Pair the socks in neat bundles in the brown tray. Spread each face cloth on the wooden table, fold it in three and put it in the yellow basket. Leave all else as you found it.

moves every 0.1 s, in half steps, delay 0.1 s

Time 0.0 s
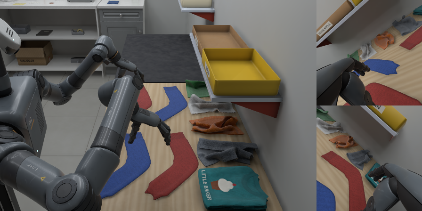C531 R493652444499600500598501518096t517487622i529606624m506607625r482607621e456622352 L469657558501600500402501482096t517513622i529394623m506393625r482393621e381673562

hold
R500496500 L500496500
R500486500e500486500 L500486500e500486500
R500470500e500470500 L500470500e499470498
R499458498e500456500 L500456500e499458498
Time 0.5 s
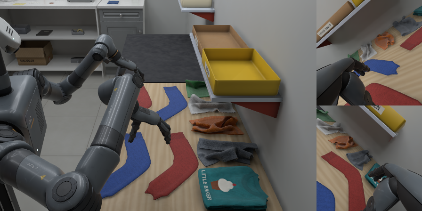C531 R493649444499600500598501518096t517487622i529606624m506607625r482607621e456619352 L469654559501600500402501482096t517513622i529394623m506393625r482393621e382670562

R499448498e500452500 L499448498e501452502
R500444500e501450502 L499444498e505450504
R500450500e501454502 L500450500e504454502
R500458500e500458500 L501458502e500458500
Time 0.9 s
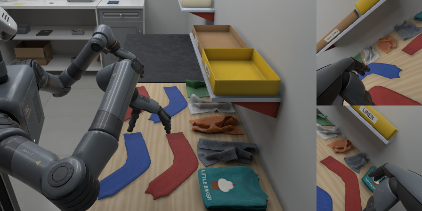C531 R493639444499600500598501518096t517487622i529606624m506607625r482607621e456611353 L468643558501600500402501482096t517513622i529394623m506393625r482393621e382662562

R500456500e500456500 L500458500e500458500
R500456500e500456500 L500458500e500458500
R500460500e500460500 L500460500e497460500
R500460500e500460500 L500458500e497458500
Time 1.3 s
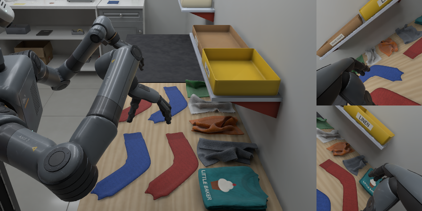C531 R493629444499600500598501518096t517487622i529606624m506607625r482607621e456600353 L469633558501600500402501482096t517513622i529394623m506393625r482393621e383650562

R500458500e500458500 L499458498e497456500
R500460500e499456498 L499460498e497458500
R500468500e499462498 L500468500e495464496
R499482498e499476498 L500482500e495478496
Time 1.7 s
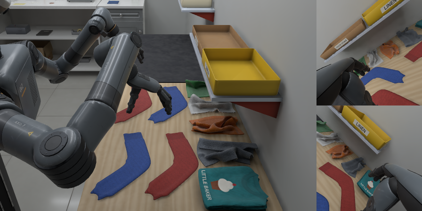C531 R493621444499600500598501518096t517487622i529606624m506607625r482607621e456593353 L469626558501600500402501482096t517513622i529394623m506393625r482393621e382643562

hold
R500500500
hold
hold
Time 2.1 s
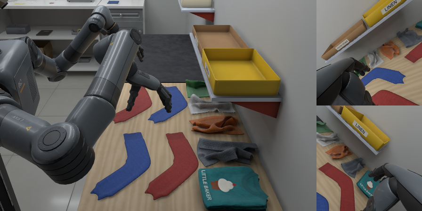C531 R493620444499600500598501518096t517487622i529606623m506607625r482607621e456590352 L469625558501600500402501482096t517513622i529394623m506393625r482393621e381641561

L498498501
B500500502
B500500507
B500500516
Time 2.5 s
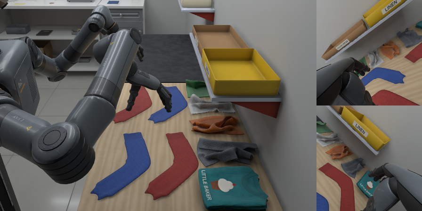C531 R493620444499600500598501518096t517487622i529606623m506607625r482607621e456590352 L468624559501600500402501482096t517513622i529394623m506393625r482393621e381641562

B500500526
R500500503 B500500535
R498500504 L498500504 B500500543
B500500549
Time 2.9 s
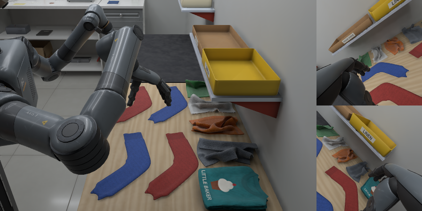C531 R493620457499600500596501527096t517487622i529606623m506607625r482607621e465590362 L457625568500600500404501472096t517513622i529394623m506393625r482393621e370641562

B500500556
L497498500 B500500561
R498498501 B500500568
B500500573
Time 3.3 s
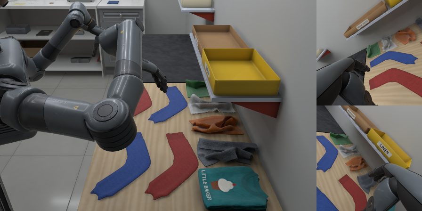C531 R489620479499600500590501544096t517487622i529606623m506607625r482607621e479590381 L433624582500600500411500455096t517513622i529394623m506393625r482393621e349641561

L498500501 B500500577
B500500579
R500500500 B500500582
B500500584
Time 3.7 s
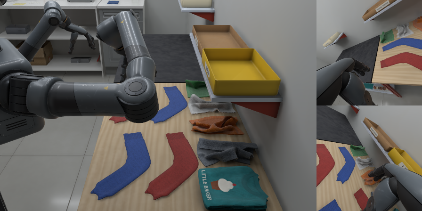C531 R477620506499600499577501564096t517487622i529606623m506607625r482607621e491590409 L400624594500600500423500436096t517513622i529394623m506393625r482393621e323641554

B500500585
L497500500 B500500585
B500500583
B500500582
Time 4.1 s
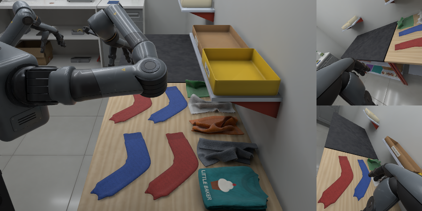C531 R459620532499600499559501581096t517487622i529606623m506607625r482607621e496590441 L361625598500600500442500419096t517513622i529394623m506393625r482393621e297641539

B500500579
B500500575
B500500570
B500500564
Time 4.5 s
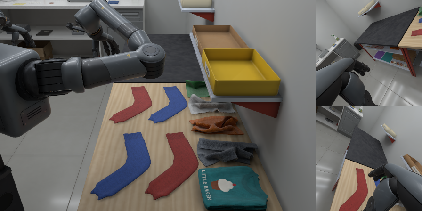C531 R437620551500600499539501592096t517487622i529606623m506607625r482607621e494590470 L328625593500600501461501408096t517513622i529394623m506393625r482393621e278641521

L503498500 B500500557
B500500551
B500500543
R502500499 L502500499 B500500536
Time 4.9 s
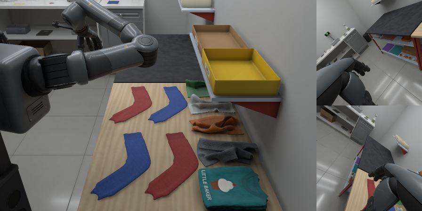C531 R420620560500600499524501597096t517487622i529606623m506607625r482607621e488590490 L305624585500600501476501403096t517513622i529394623m506393625r482393621e267641507

B500500528
L503500500 B500500520
R503500498 B500500511
R504500499 L503500500 B502500503
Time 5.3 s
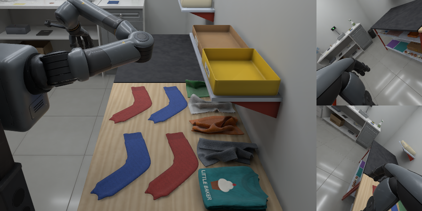C531 R412620563500600499518501598096t517487622i529606623m506607625r482607621e485590497 L297625581500600501483501402096t517513622i529394623m506393625r482393621e263641500

B509500500
B521500499
L502502506 B534500500
B545500500
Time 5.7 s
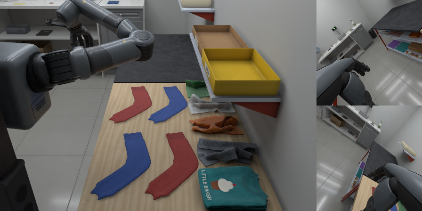C531 R414619568500600500518500598096t517487622i529606624m506607625r482607621e486590501 L298624585500600501483501402096t517513622i529394623m506393625r482393621e264641504

B554500500
B560500500
B564500501
B565500501
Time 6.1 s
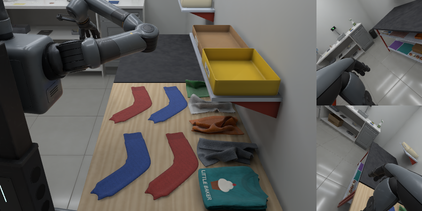C531 R419620596500600499518501598096t517487622i529606623m506607625r482607621e491590530 L303624613500600501483501402096t517513622i529394623m506393625r482393621e269641533

B564500501
B560500501
B554500501
B544500500
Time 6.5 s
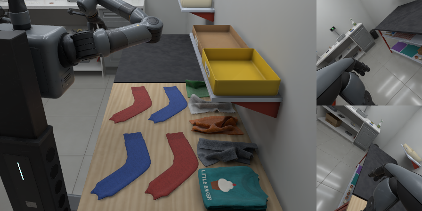C531 R423620623500600499518501598096t517487622i529606623m506607625r482607621e496590556 L307625639500600500483500401096t517513622i529394623m506393625r482393621e274641558

B533500500
B522500500
B510500500
B502500497
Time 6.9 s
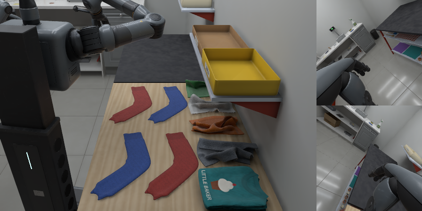C531 R425620633500600499518501598096t517487622i529606623m506607625r482607621e497590565 L309625650500600500483500401096t517513622i529394623m506393625r482393621e275640568

B499500490
B499500481
B500500473
R504502502 B500500466
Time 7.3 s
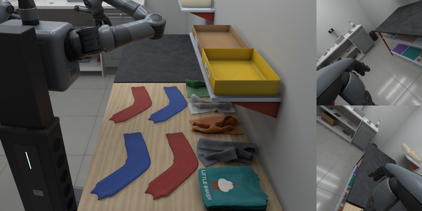C531 R428620630500600499521501598096t517487622i529606623m506607625r482607621e499590563 L313624651500600501479501402096t517513622i529394623m506393625r482393621e277641571

L504500502 B500500459
B500500453
R502498496 B500500447
L502500499 B500500441
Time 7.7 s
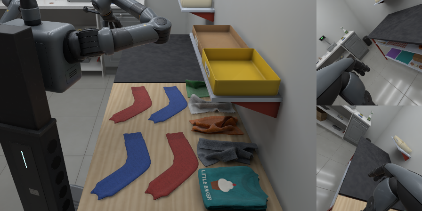C531 R445620621500600499535501594096t517487622i529606623m506607625r482607621e505590543 L334624659500600501465501406096t517513622i529394623m506393625r482393621e287640586

B500500436
L503500500 B500500432
B500500427
B500500422
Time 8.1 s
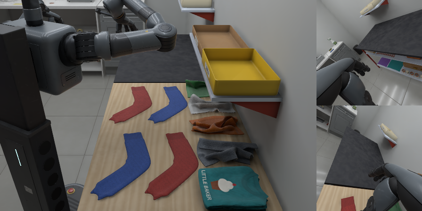C531 R466620606500600499553501585096t517487622i529606623m506607625r482607621e508590517 L364625665500600500447500415096t517513622i529394623m506393625r482393621e303640603

B500500419
L502498499 B500500417
B500500415
B500500414
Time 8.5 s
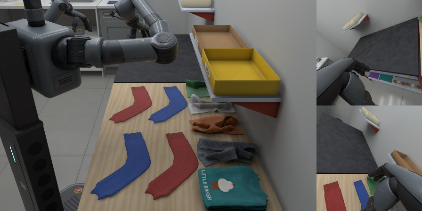C531 R485620582499600499572501569096t517487622i529606623m506607625r482607621e505590486 L402624664500600500428500430096t517513622i529394623m506393625r482393621e327640619

B500500414
B500500415
B500500416
B500500418
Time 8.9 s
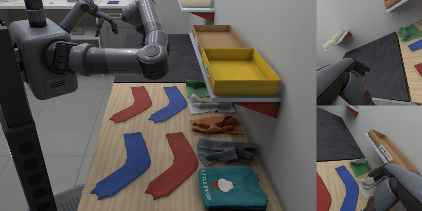C531 R499620553499600500587501549096t517487622i529606623m506607625r482607621e494590455 L439624653500600500413500451096t517513622i529394623m506393625r482393621e355640628

B500500420
B500500423
B500500427
B500500431
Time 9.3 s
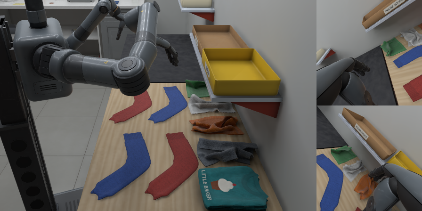C531 R504620528499600500595501530096t517487622i529606623m506607625r482607621e482590435 L466624638500600500405500469096t517513622i529394623m506393625r482393621e376640631

L498500501 B500500438
B500500443
B500500449
B500500456
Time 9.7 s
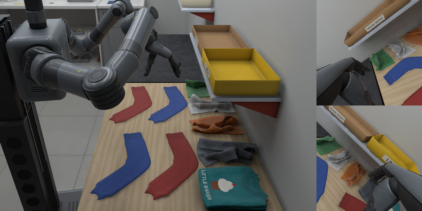C531 R505620502499600500599501511096t517487622i529606623m506607625r482607621e461590414 L489624619500600500401500489096t517513622i529394623m506393625r482393621e402640628

L498500501 B500500463
B500500470
R500500503 B500500477
B500500484
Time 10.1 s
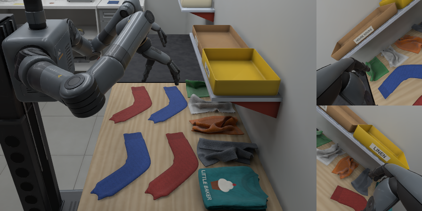C531 R503620491499600500600501501096t517487622i529606623m506607625r482607621e452590407 L498624608501600500400501498096t517513622i529394623m506393625r482393621e413640626

R500498503 L498500504 B500500492
hold
L498500501
hold
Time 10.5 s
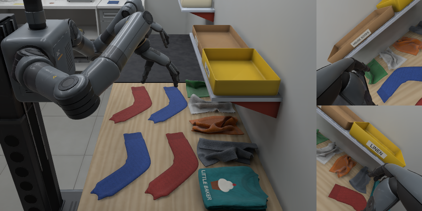C531 R503620489499600500600501500096t517487622i529606623m506607625r482607621e450590406 L499624606501600500400501500096t517513622i529394623m506393625r482393621e414640625

hold
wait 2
R497502502501500502500
R493506507506500505500
R488512514513502511500
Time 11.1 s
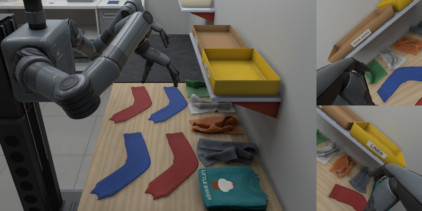C531 R502620490498600501600502500096t517487622i529606623m506607625r482607621e450590406 L499624606501600500400501500096t517513622i529394623m506393625r482393621e414641625

R482516520520504518500
R478518528526504523500
R473518534533506528500
R467518539539510533500
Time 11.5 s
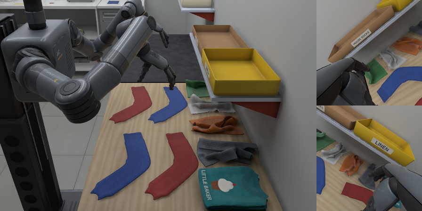C531 R498623494487598514599513498096t517487622i529606623m506607625r482607621e450593406 L499624606501600500400501500096t517513622i529394623m506393625r482393621e414641625

R465512543547514540500e489538491
R464504546551516547500e487540492
R467492546556520553500e485546493
R473478544561526560500e481554494
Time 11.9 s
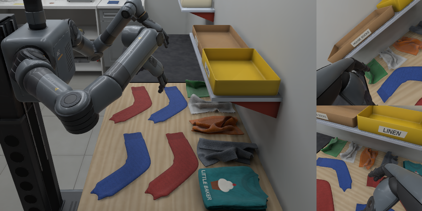C531 R490625505463581547591542498096t517487622i529606623m506607625r482607621e449602405 L499624606501600500400501500096t517513622i529394623m506393625r482393621e414641625

R482464543567534568500e478560496
R497448540571538577500e476562498
R516436535577544585500e474562502
R536426533581550597500e475562506
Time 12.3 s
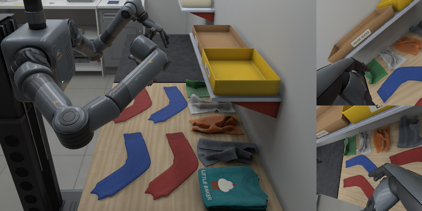C531 R486615515452526584560579510096t517487622i529606623m506607625r482607621e444613404 L499624606501600500400501500096t517513622i529394623m506393625r482393621e414641625

R552426531579552606500e479560512
R561436533573548610500e490554520
R559452536564540609500e499544526
R552472541559534608500e506538528
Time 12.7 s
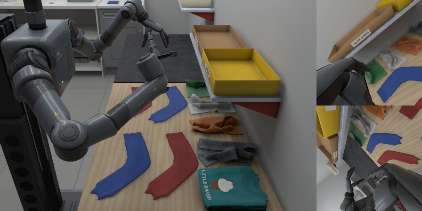C531 R498598522496453588503588547096t517487622i529606623m506607625r482607621e441625407 L499624606501600500400501500096t517513622i529394623m506393625r482393621e414641625

R543490543553528607500e510532530
R535508544549524608500
R525526548546520610500
R515544551541518611500
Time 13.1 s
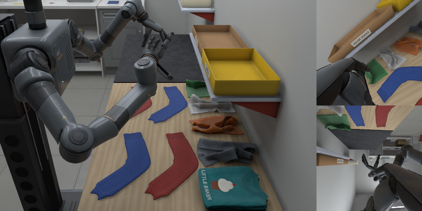C531 R510595530559445560461545580096t517487622i529606623m506607625r482607621e443633413 L499624606501600500400501500096t517513622i529394623m506393625r482393621e414640625

R502562550538516611500
R486576549536516610500e514520537
R472588550530516609500e514516537
R457592546524518604500e516512535
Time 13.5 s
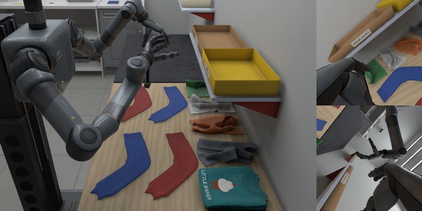C531 R513612541592504539463477590096t517487622i529606623m506607625r482607621e446638423 L499624606501600500400501500096t517513622i529394623m506393625r482393621e414640625

R442596542518520600500e513512535
R431596538514522594500e512512533
R422592529508522586500e511510532
R416588521504522581500e508510531
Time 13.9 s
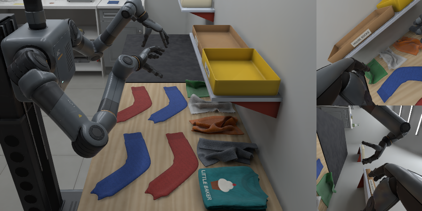C531 R499634549573562530504453588096t517487622i529606623m506607625r482607621e448641431 L499624607501600500400501500096t517513622i529394623m506393625r482393621e414641625

R413578513498524573500e508508529
R411570507494524564500e510506530
R414562501491524556500e507504527
R420552496488522548500e506504525
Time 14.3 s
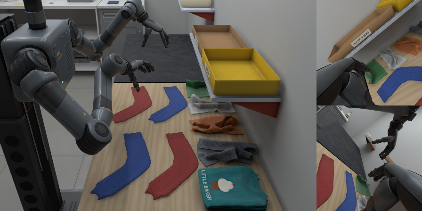C531 R479652551537591519542466584096t517487622i529606623m506607625r482607621e450643436 L499624606501600500400501500096t517513622i529394623m506393625r482393621e414641625

R428544493488520541500e506504523
R437536489487518534500e504504519
R446528487487516527500e505504516
R455522489488512521500e503502515
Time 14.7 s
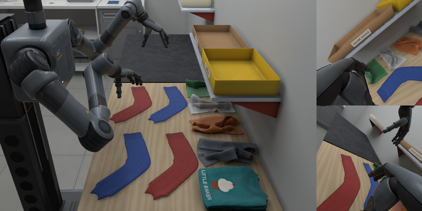C531 R463661549511599507561488579096t517487622i529606623m506607625r482607621e450644441 L499624606501600500400501500096t517513622i529394623m506393625r482393621e414640625

R463518490492510516500e503502510
R474512492493508510500e502500506
R486506495495504506500
hold
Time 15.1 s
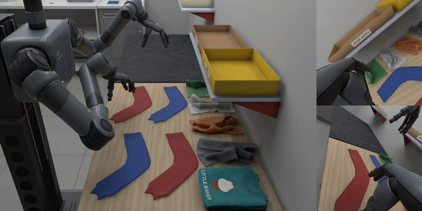C531 R456665547501600501566499575096t517487622i529606623m506607625r482607621e451644442 L499624606501600500400501500096t517513622i529394623m506393625r482393621e414640625

hold
R500500500
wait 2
L494500502500504500500
Rt500501501i500499501m500498500r500498500 L489502505500512500500t500499501i500501501m500502500r500502500e481496509
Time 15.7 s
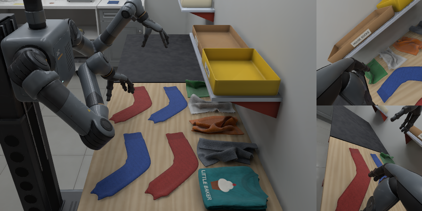C531 R455665547500600500567500575096t517487622i529606623m506607625r482607621e451644443 L499624607501600500400501501096t517513622i529394623m506393625r482393621e414641625

Rt500506502i500497501r500497500 L483504510500518500500t500494502i500503501r500503500e466490517
R500502500t500501500i500499500m500499500r500499500 L475506513500524500500t500499500i500501500m500501500r500501500e457488519
Rt500502501i500497501m500497500r500497500 L472510513500528500500t500498501i500503501m500503500r500503500e461498511
R499502498t500503501i500496501m500498500r500499500 L472514513500528500500t500498501i500504501m500502500r500502500
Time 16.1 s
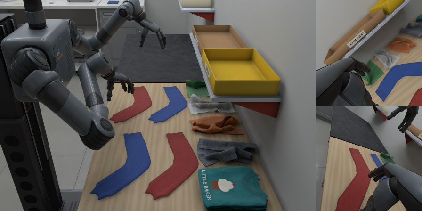C531 R455665547500600500567500575096t517490623i529604624m506605625r482604621e451645442 L494626609501600500402500518096t517510623i529396624m506395625r482395621e406639628

R499504498t500503501m500499500r500496500 L477518512500528500500t500496501i500503501m500501500r500504500
Rt500512503i499492502m500498501r500495500 L477522512498526501500t500490502i500505501m500501500r500505500
R500506500t500502500i500498500m500496500r500497500 L477526512498526501500t500497500i500503500m500504500r500503500
R500506500t500501500i500497500m500495500r500496500 L477526512500526500500t500495502i500503501m500503501r500504500
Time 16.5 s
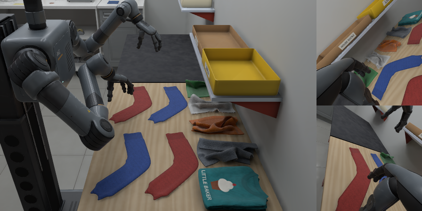C531 R455666547500600500567500575087t517497625i528597626m506603625r483600621e450645442 L489630611500600500406501535089t517504624i528401625m506397625r483400621e402641627

R500508500t500499499i500500499 L478530511500526500500t500505499i500498499m500501500r500501500
R500508500i500501500m500499500r500496500 L480532510500526500500t500501499i500502499m500505500r500504500
R502510499t500513501i500495501m500497500r500497500 L483536510500526500500t500502499i500502499m500504500
R502510499t500501500i500498500m500496500r500497500 L484536509501524502500t500498500i500504500m500505500r500505500
